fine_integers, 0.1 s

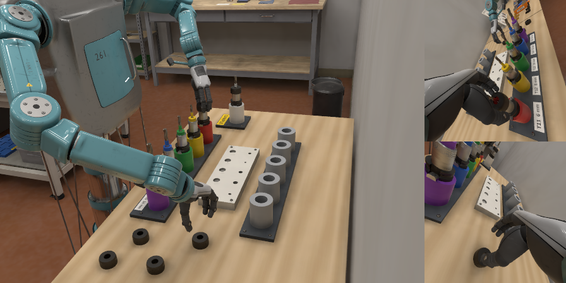R 483 -284 63, 0 1 -100, 36 93 1, 55, tips 15 12 124, 24 82 125, 7 82 126. L 323 204 155, 0 0 -100, -66 75 0, 52, tips 15 -13 125, 23 -81 125, 6 -80 126. Base. Camera 805 -1008 702, -31 83 -47, 95 32 -6
48302,-28419,6277,-5720,-30886,-128,5524,1529,1184,12444,2418,8248,12549,662,8168,12578,32321,20445,15515,-11020,29382,58,5219,1526,-1315,12452,2343,-8060,12550,640,-8009,12553,0,0,0

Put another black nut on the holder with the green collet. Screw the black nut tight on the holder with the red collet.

48869,-30008,5559,-5536,-30961,62,5571,1536,1155,12445,2416,8267,12550,659,8184,12580,32338,20479,15515,-11040,29368,52,5268,1524,-1285,12469,2338,-8053,12553,639,-7984,12564,-12,-24,1
